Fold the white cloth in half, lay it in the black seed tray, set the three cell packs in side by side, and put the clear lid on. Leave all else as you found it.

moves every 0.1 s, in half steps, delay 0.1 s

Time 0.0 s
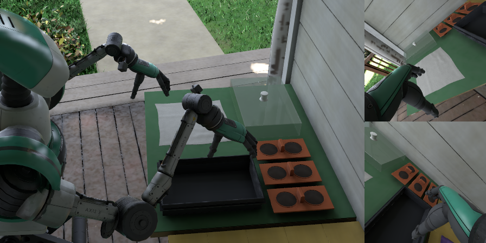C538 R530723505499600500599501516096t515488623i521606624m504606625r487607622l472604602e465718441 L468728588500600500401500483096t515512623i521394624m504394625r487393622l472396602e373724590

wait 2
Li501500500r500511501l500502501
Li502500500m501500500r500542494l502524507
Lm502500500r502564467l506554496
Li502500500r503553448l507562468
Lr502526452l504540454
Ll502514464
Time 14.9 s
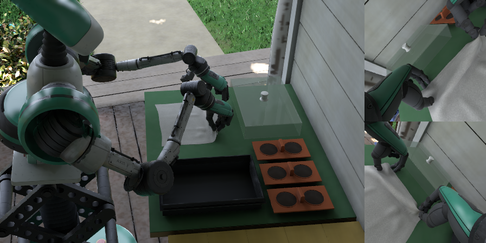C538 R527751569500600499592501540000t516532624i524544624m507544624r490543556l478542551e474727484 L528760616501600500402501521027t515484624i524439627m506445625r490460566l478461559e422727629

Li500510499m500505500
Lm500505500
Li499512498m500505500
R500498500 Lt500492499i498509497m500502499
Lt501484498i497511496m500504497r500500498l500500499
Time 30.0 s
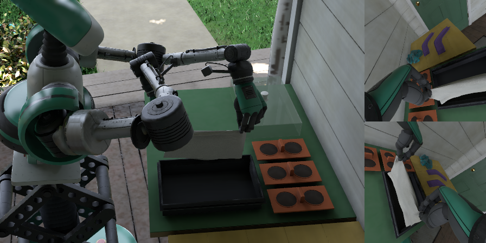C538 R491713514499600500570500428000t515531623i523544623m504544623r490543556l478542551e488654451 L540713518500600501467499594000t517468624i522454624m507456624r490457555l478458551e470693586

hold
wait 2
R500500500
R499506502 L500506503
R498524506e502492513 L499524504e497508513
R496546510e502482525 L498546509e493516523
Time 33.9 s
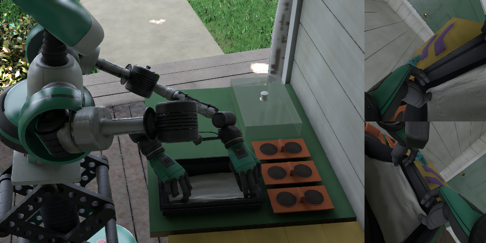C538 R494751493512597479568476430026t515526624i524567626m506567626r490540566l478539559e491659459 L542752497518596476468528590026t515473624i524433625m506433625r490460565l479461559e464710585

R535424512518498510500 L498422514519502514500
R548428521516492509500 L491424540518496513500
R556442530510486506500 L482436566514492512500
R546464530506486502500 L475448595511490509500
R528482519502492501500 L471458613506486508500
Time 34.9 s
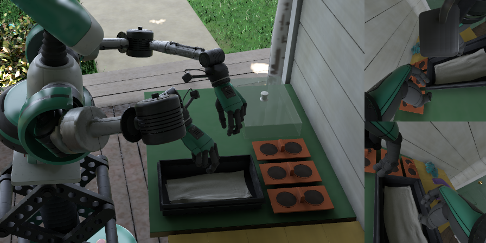C538 R516732505506600492581491443026t515526624i524567626m506567626r490540566l478539559e485648448 L529724542505600495449506586026t515473624i524433625m506433625r490460566l479461559e456694623

R595492562503470503500 L471466615503486505500
R601498564503466503500e516512533 L475472595503488505500
R605504565504466501500e517512539 L479478569505492504500
R605506565504466501500e520522544 L485484551503494503500
R607508567503466503500e520528547 L489486540500496503500
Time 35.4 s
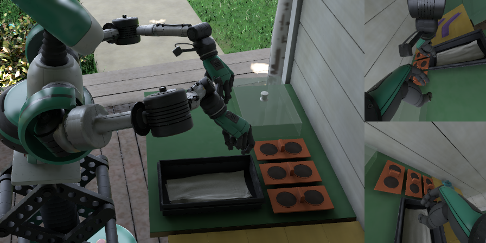C538 R546732525503600496596496472026t515526624i524567626m506567626r490540566l478539559e489652458 L522716566502600498440502580026t515473624i524433625m506433625r490460566l479461559e445691636

R607508567503464503500e522534554 L491488537500496503500
R605508568503466503500e518542558 L491488537502496501500
R601508564503468503500e517550565 L491490535502496501500
R595506559503470500500e512552571 L491488532502496501500
R575506547503476500500e506550566 L492492525502496501500
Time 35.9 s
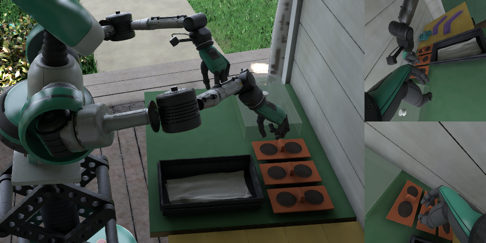C538 R570734540500600498600500499026t515526624i524567626m506567626r490540566l478539559e494664476 L520714575501600499437501578026t515473624i524433625m506433625r490460566l479461559e440689640

R552504535503482500500 L494492516502498501500
R527504518 L496498507
R510502506 L500498503
hold
hold
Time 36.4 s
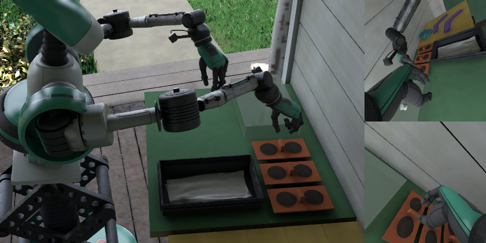C538 R578735545500600499600500507026t515526624i524567626m506567626r490540566l478539559e494670484 L519713577500600500437500577026t515473624i524433625m506433625r490460566l479461559e438689641

hold
R497522500
R497544500
R497558500
R500560500
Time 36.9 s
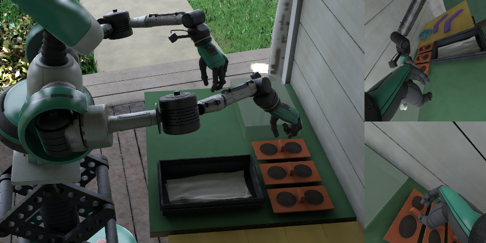C538 R577743545500600499600500507026t515526624i524567626m506567626r490540566l478539559e494674484 L519713577500600500437500577026t515473624i524433625m506433625r490460566l479461559e439689641

R500552500
R499538502
R499518502
hold
hold
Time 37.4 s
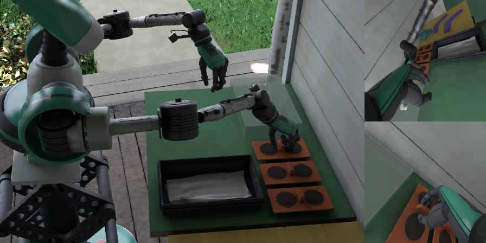C538 R577751545500600499600500507026t515526624i524567626m506567626r490540566l478539559e494679486 L519713577500600500437500577026t515473624i524433625m506433625r490460566l479461559e439689641

R498500499
hold
Rt500505501i498497500m498496500
R500498500i498494499m499494498
Rt500506500i498494498m499494497
Rt501506499i499494498m499494497
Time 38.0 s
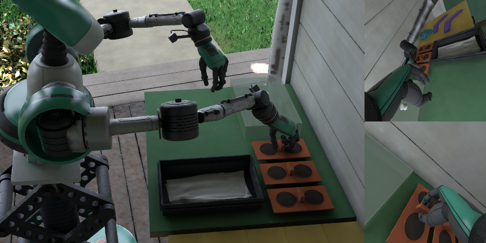C538 R577751545500600499600500507016t515531625i522562625m505562624r490540566l478539559e494679486 L519713577500600500437500577026t515473624i524433625m506433625r490460566l479461559e439689641

Ri499494498m499494497
Rt500503500i500494498m500494497
Rt500503500i500494498m500494497
Rt500505500i500494498m501494497
Rt500508499i499494498m500494497
Rt500509499
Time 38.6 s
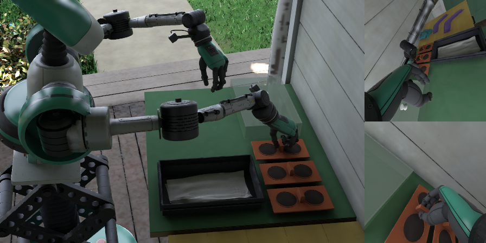C538 R577751545500600499600500507008t515533625i522556623m504556621r490540566l478539559e494679486 L519713577500600500437500577026t515473624i524433625m506433625r490460566l479461559e439689641

Rt500512497m500494497
Rt500511497
hold
R500486500e501486498
R500462500e501472493
R498434499e500460484
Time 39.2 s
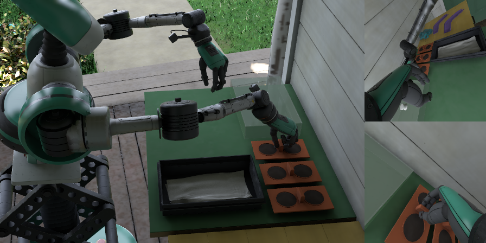C538 R577749545500600499600500507007t515533626i521556623m504555621r490540566l478539559e494676486 L519713577500600500437500577026t515473624i524433625m506433625r490460566l479461559e439689641

R495410496500498500500e500450476
R473420485500486500500e501444445
R443456468500468500500e498448402
R419484456500456500500e491460380
R400498447500448503500e478472370
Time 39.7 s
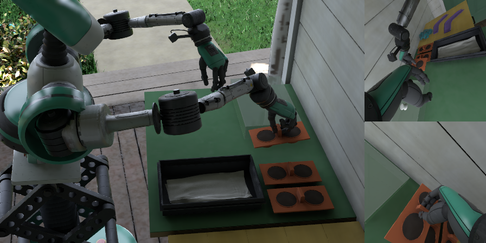C538 R567733540501600499596499527007t515533626i521556623m504554621r490540566l478539559e493663466 L519713577500600500437500577026t515473624i524433625m506433625r490460566l479461559e439689641

R389500445500442503500e467480370
R383500443500438503500
R384498444499438502500
R386500442499438502500
R386500442500440503500e440516402
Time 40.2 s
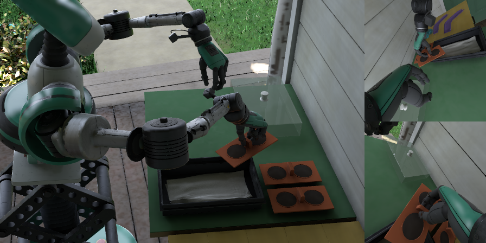C538 R539732526501600499572500570007t515533626i521556623m504554621r490540566l478539559e482662434 L519713577500600500437500577026t515473624i524433625m506433625r490460566l479461559e439689641

R386500442500440503500e434520411
R386502442499438502500e431528418
R387502441499438502500e430536431
R388502442499440502500e429536441
R394512448500444503500e433530449
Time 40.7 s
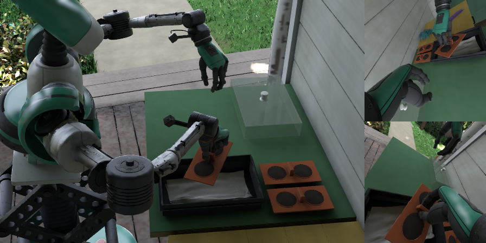C538 R509732510502600500523500597007t515533626i521556623m504554621r490540566l478539559e463670413 L519713577500600500437500577026t515473624i524433625m506433625r490460566l479461559e438689641

R409524455499450504500
R443534471497468503500
R475538486499486502500
R493528496
hold
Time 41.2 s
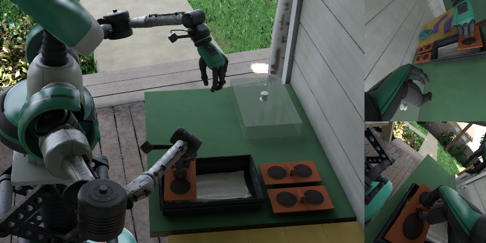C538 R493740502501600500493500600007t515533626i521556623m504554621r490540566l478539559e456674408 L519713577500600500437500577026t515473624i524433625m506433625r490460566l479461559e439689641

hold
hold
hold
R499502502494496500500
R499506504490492502500
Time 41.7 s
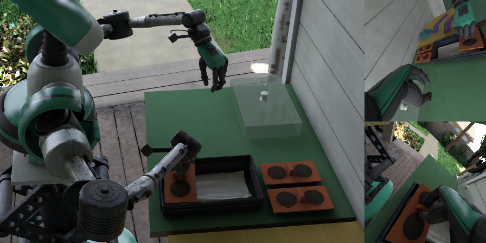C538 R493740502501600499493501600007t515533626i521556623m504554621r490540566l478539559e457674408 L519713577500600500437500577026t515473624i524433625m506433625r490460566l479461559e439689641

R499508507489490501500
R499508507489490501500
R499512504492494501500
R499516502
R496514499
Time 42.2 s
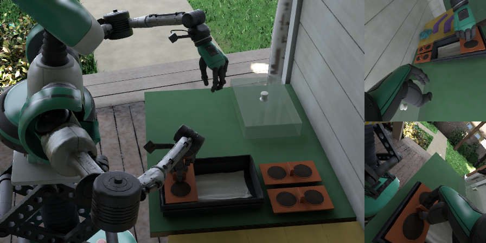C538 R492744503500600490485510598007t515533626i521556623m504554621r490540566l478539559e463672412 L519713577500600500437500577026t515473624i524433625m506433625r490460566l479461559e439689641

R493508499
R490504499
R490502499
R494506500
R497510500
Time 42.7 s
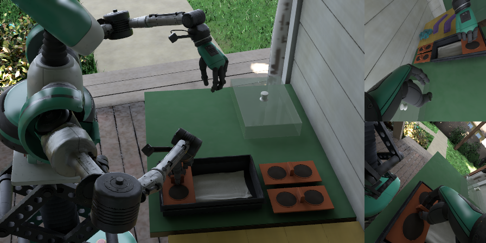C538 R491745503500600490486510598007t515533626i521556623m504554621r490540566l478539559e462673412 L519713577500600500437500577026t515473624i524433625m506433625r490460566l479461559e439689641

hold
R498502499
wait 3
Rt499501499i500498499m500498499
R500502500t499500500i500499500m500499500
Rt500499500i500501500m500501500
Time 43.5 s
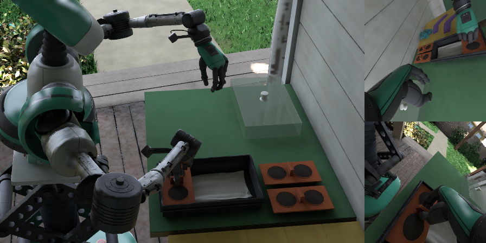C538 R491746503500600490486510598008t515532626i521555623m504554621r490540566l478539559e462673412 L519713577500600500437500577026t515473624i524433625m506433625r490460566l479461559e439689641

Rt500499500i500502500m500502500
Ri500503500m500503500
Rt500498499i500504500m500503500
Rt500492499i501509501m500510502
Rt500494499i501509502m501510503
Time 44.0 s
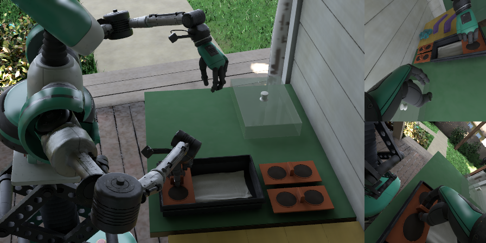C538 R491747503500600490486510598021t515526625i522563623m504562622r490540566l478539559e462673412 L519713577500600500437500577026t515473624i524433625m506433625r490460566l479461559e439689641

Rt500497500i502507502m502508504
hold
Rt500501500
hold
Rm500501500
hold
R500486500
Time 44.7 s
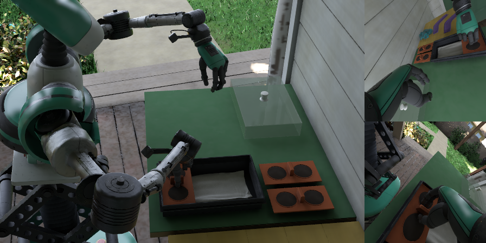C538 R491747503500600490486510598027t515525625i523567625m506568625r490540566l478539559e462673412 L519713577500600500437500577026t515473624i524433625m506433625r490460566l479461559e439689641

R500466500
R510446501500504500500
R527432505501514498500
R553444509503528500500e509480508
R583474511503544500500e522478517
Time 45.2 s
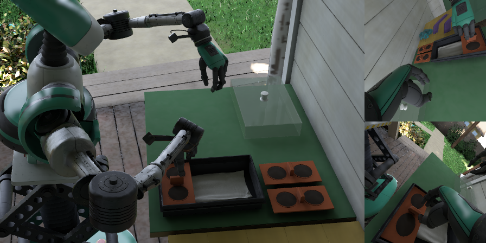C538 R499733504499600492501508600028t515525625i523567625m506568625r490540566l478539559e462670412 L519713577500600500437500577026t515473624i524433625m506433625r490460566l479461559e439689641

R602496514503552500500e533482526 L500500500
R606504516503556500500e537484530
R605504517504556498500e539484537
R603504516503556497500
R603504516503556497500
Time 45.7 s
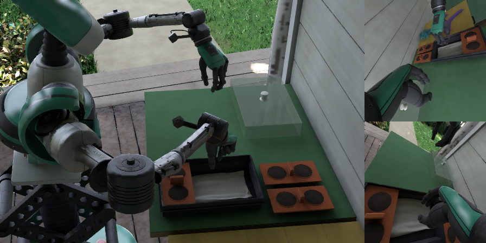C538 R524733508496600495546507589028t515525625i523567625m506568625r490540566l478539559e472666420 L519713577500600500437500577026t515473624i524433625m506433625r490460566l479461559e439689641

R605504517501556496500
R605506517501556496500e545480558
R605506517502556494500e543480564
R605504517502556494500
R603506516501556496500
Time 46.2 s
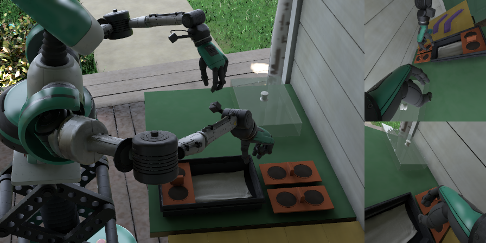C538 R553735513496600499584504554028t515525625i523567625m506568625r490540566l478539559e484662437 L519713577500600500437500577026t515473624i524433625m506433625r490460566l479461559e439689641

R603504516501554496500
R599506517500554494500e537508588
R586506514500548494500e531510586
R567502511498536496500e523514574
R543504506500524497500e513512549
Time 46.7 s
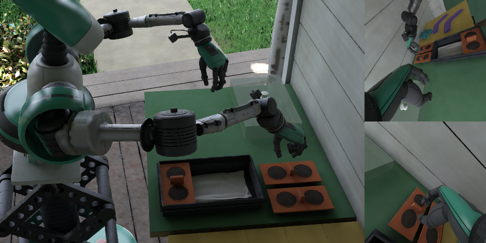C538 R577735517498600500599501512028t515525625i523567625m506568625r490540566l478539559e493665458 L519713577500600500437500577026t515473624i524433625m506433625r490460566l479461559e439689641

R519502503
hold
R498500499498500499500
hold
hold
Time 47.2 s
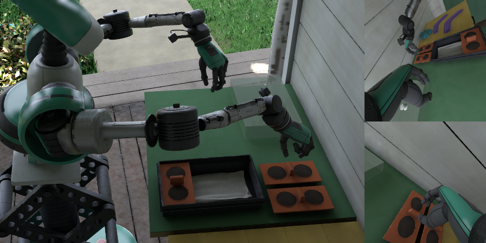C538 R579736517500600500600500507028t515525625i523567625m506568625r490540566l478539559e493665461 L519713577500600500437500577026t515473624i524433625m506433625r490460566l479461559e439689641

hold
R498520499
R498540499
R498552499
R500554497
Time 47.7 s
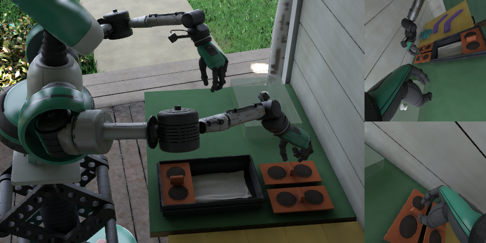C538 R579743517500600500600500507028t515525625i523567625m506568625r490540566l478539559e494669462 L519713577500600500437500577026t515473624i524433625m506433625r490460566l479461559e439689641

R500546500
R499534502
R499518502
hold
hold
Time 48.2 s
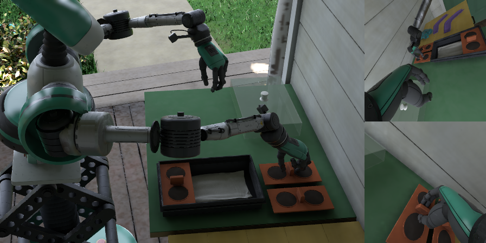C538 R579751517500600500600500507027t515525625i523567625m506568625r490540566l478539559e494673463 L519713577500600500437500577026t515473624i524433625m506433625r490460566l479461559e439689641

Rt501507500i498497500m498497501
Ri499494498m499494498
Rt501507500i499494498m499494498
Rt500505499i500494498m499494497
Rt500504500i499494498m499494497
Ri499494498m500494497
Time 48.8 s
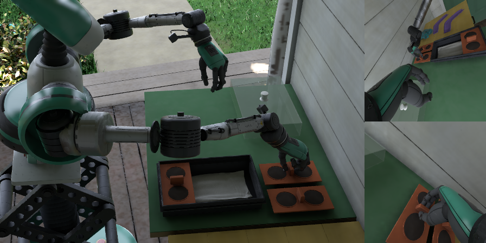C538 R579751517500600500600500507011t516534624i522560623m504560622r490540566l478539559e494673463 L519713577500600500437500577026t515473624i524433625m506433625r490460566l479461559e439689641

Ri499494498m500494497
Rt500503500i500494498m501494497
Rt500505499
Rm501494497
Rt499505498
hold
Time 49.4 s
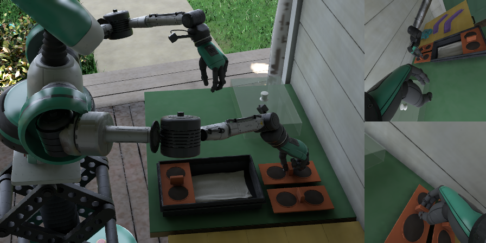C538 R579751517500600500600500507008t516532626i522556622m505555620r490540566l478539559e494673463 L519713577500600500437500577026t515473624i524433625m506433625r490460566l479461559e439689641

R498496499t499506498
R498476499e500480500
R500452500
R502426501
R496416499500498500500
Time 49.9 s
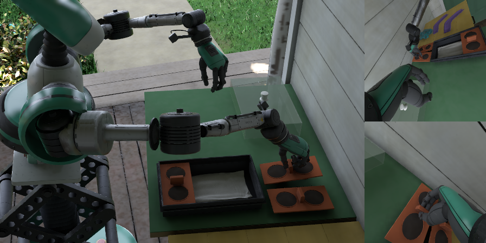C538 R579744517500600500600500507008t515532625i522555621m505554619r490540566l478539559e494668462 L519713577500600500437500577026t515473624i524433625m506433625r490460566l479461559e439689641

R474426493500484500500
R451448489500466500500
R434474485500452500500e472478422
R425492482500446500500
R422500483499444502500
